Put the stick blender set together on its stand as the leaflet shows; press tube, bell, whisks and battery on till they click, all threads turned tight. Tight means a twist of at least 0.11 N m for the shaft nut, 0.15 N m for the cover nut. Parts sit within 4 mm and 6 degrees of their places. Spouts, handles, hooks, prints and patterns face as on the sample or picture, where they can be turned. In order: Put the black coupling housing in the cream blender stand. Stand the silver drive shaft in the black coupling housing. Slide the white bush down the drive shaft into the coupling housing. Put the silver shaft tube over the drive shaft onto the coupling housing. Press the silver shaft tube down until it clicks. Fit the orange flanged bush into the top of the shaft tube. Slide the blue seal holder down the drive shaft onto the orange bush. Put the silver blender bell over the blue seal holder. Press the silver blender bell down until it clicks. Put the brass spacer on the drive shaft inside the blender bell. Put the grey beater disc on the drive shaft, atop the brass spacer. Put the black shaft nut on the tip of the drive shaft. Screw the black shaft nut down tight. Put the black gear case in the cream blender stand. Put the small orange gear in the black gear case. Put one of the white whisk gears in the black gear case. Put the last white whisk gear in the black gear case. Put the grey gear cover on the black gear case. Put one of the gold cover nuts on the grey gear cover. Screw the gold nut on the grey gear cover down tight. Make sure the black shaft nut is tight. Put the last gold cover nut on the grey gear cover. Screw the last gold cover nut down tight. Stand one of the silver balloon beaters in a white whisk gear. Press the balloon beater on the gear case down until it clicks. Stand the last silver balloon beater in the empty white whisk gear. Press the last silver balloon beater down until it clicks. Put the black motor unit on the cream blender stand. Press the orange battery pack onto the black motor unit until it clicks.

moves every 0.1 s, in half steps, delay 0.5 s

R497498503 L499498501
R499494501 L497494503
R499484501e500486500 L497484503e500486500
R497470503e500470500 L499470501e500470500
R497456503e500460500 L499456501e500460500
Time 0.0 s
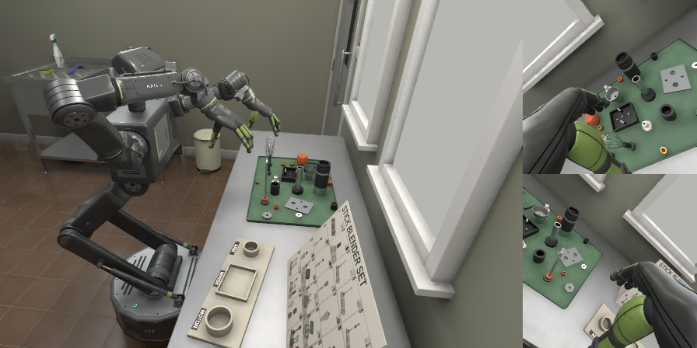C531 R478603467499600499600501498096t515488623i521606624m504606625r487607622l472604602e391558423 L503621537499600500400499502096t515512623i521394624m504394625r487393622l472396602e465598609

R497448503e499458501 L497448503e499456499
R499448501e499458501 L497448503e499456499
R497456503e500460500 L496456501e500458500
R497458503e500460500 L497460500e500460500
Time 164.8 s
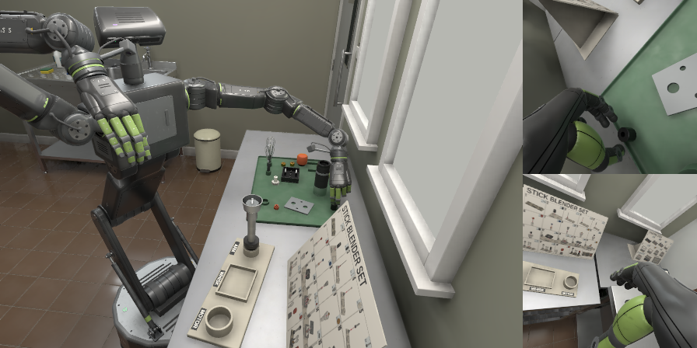C531 R432569392499600500577501436096t515488623i521606624m504606625r487607622l472604602e336524411 L573665489517598507518490598033t515477624i524429625m506429626r490460566l479461559e516591551

L499504501500514500500
L500514503500526500500
L497524503501524499500
L499526501501516499500
L499524501
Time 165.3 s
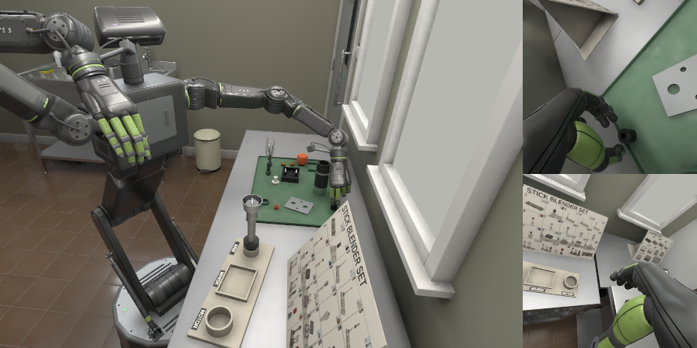C531 R432569392499600500577501436096t515488623i521606624m504606625r487607622l472604602e336524411 L573665489517598507518490598033t515477624i524429625m506429626r490460566l479461559e516591551

L497518500
L499508501
hold
L497498500
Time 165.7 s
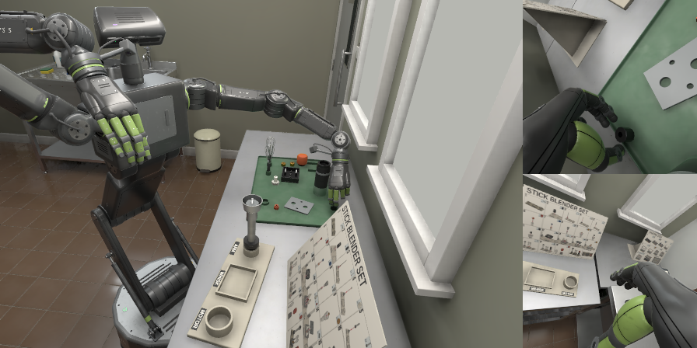C531 R432570392499600500577501436096t515488623i521606624m504606625r487607622l472604602e336524411 L573669489518598505533489594033t515477624i524429625m506429626r490460566l479461559e516595546

Lt500494500i500505500m500507500
Lt500488500i500511500m500512500
Li500511500
Lt500496499i499502500m500502499
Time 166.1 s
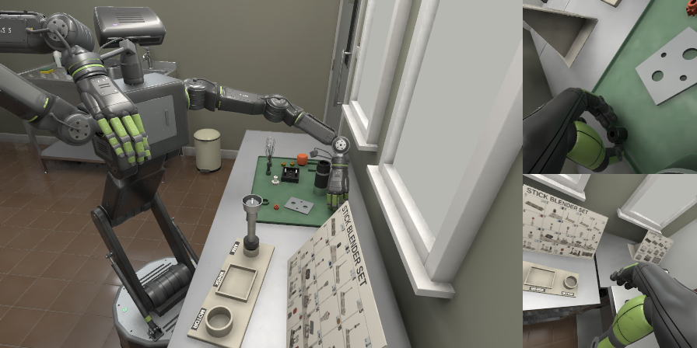C531 R432569392499600500577501436096t515488623i521606624m504606625r487607622l472604602e336524411 L573673489518598504534489593033t515477624i524429625m506429626r490460566l479461559e516597544

Lt501493498i499501499m500502498r500500497l500500498
Lt502489496i499503498m500503497
Lr500500497l501500497
Lt501490497i499507498m500506498r500500497
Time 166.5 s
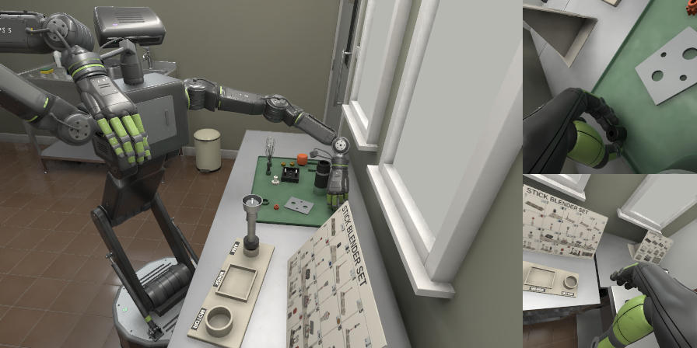C531 R432569392499600500577501436096t515488623i521606624m504606625r487607622l472604602e336524411 L573673489518598505534489593018t515470625i524437626m506438626r490460566l479461559e516597544

Lt500491498r500500497l501499498
Lr500500497l500500498
Lr500500497l500500498
L497494500
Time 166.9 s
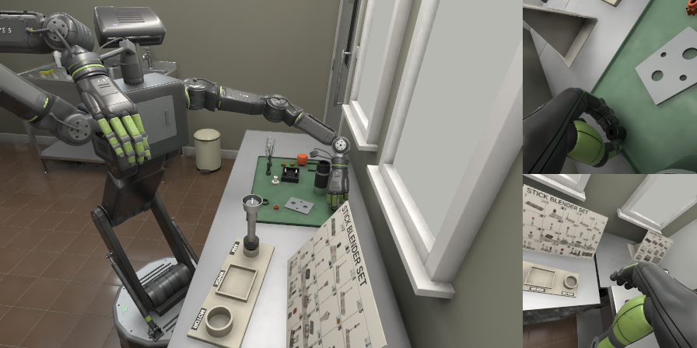C531 R432569392499600500577501436096t515488623i521606624m504606625r487607622l472604602e336524411 L573673489518598505534489593017t515468624i524435625m506437625r490460563l479461557e516597544

L497476500i499505499m499504499r500499497l500499498
L497456500
L486440494500490500500
L470432487500480500500m500505498r499499499l500499499e496450552
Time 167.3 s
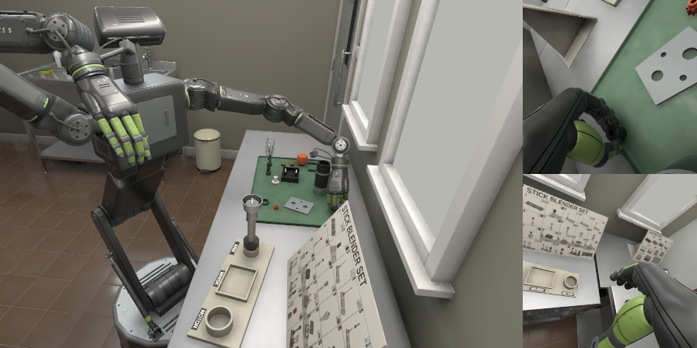C531 R432569392499600500577501436096t515488623i521606624m504606625r487607622l472604602e336524411 L573673489518598505534489593016t515469624i524436625m507438625r490460560l479460554e516597544

L448434485500472500500e492442565
L428442482499468501500e485444564
L415446478499464501500i500506498r500499499e482448558
L414448473499462501500
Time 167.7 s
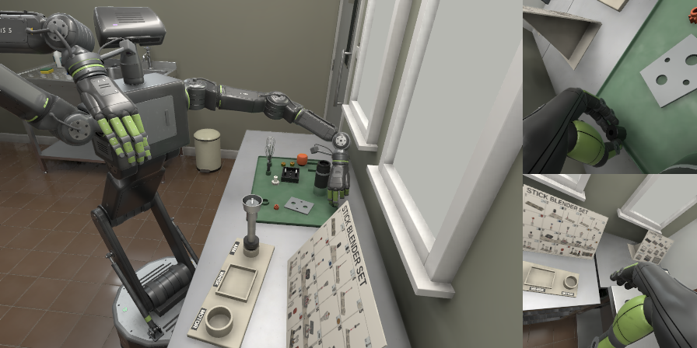C531 R432570392499600500577501436096t515488623i521606624m504606625r487607622l472604602e336524411 L573665488518598505531489594016t515468624i523436625m506438625r490459557l479459552e516592549

L412452469499462501500
L414452468499462501500
L415454464499462501500
L421454461499462501500
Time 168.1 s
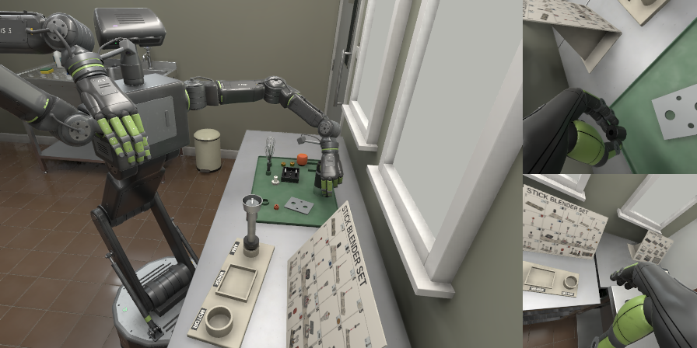C531 R432569392499600500577501436096t515488623i521606624m504606625r487607622l472604602e336524411 L559652485517598509509489599016t515468624i524436625m506438625r490458556l478458552e513580562

L422454454499460501500
L428456451500460503500
L429456446499462501500e510460433
L432458444499462501500e507454422
